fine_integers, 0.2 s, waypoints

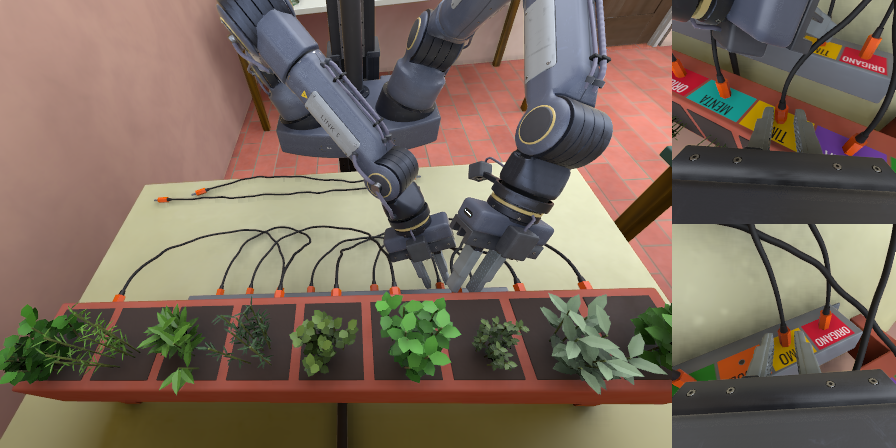R 601 133 60, 41 37 -84, 1 91 40, 24. L 665 147 165, 40 -37 -84, 0 91 -41, 24. Base. Camera 869 2 583, -61 -9 -78, -1 99 -10
60075,13347,5983,1271,26725,5623,2387,66482,14678,16518,-1199,26810,-5687,2387,0,0,0

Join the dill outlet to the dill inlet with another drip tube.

58150,11768,9416,2161,26595,5151,2387,65147,16229,17914,-2018,26705,-5232,2387,-8,-3,2
